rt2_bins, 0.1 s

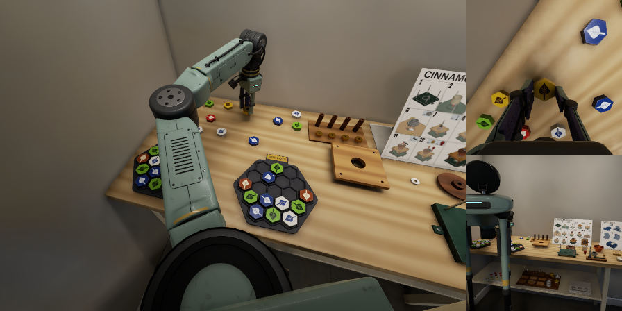R 851 -185 58, 1 0 -100, -95 -30 -1, 39. Base. Head -10 52. Camera 230 -13 539, 61 -11 -79, -17 -98 0

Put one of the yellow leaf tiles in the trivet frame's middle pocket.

0 109 128 133 128 129 137 190 128 128 128 128 128
